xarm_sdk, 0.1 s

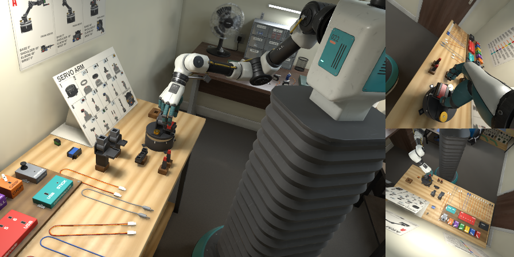R 405 -313 153, 1 2 -100, 60 80 2, 57, tips 15 10 125, 24 83 125, 6 83 126, -10 41 66, -21 39 60. Base. Camera 687 617 758, -32 -77 -55, -95 27 17
arm.set_servo_cartesian([405.3, -313.3, 152.7, 179.0, -0.2, 143.2])
arm.set_gripper_position(509)
arm.move_thumb(15.4, 10.5, 124.6)
arm.move_index(24.1, 82.9, 124.9)
arm.move_middle(6.5, 83.0, 125.7)
arm.move_ring(-9.8, 40.6, 65.6)
arm.move_little(-21.3, 39.2, 59.6)
base.move(0.0, 0.0, 0.0)

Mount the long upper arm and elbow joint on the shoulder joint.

arm.set_servo_cartesian([427.8, -306.1, 168.6, 177.6, -1.9, 135.4])
arm.set_gripper_position(507)
arm.move_thumb(15.4, 10.8, 124.6)
arm.move_index(24.1, 83.0, 124.8)
arm.move_middle(6.5, 83.0, 125.6)
arm.move_ring(-9.8, 40.6, 65.5)
arm.move_little(-20.8, 39.2, 58.8)
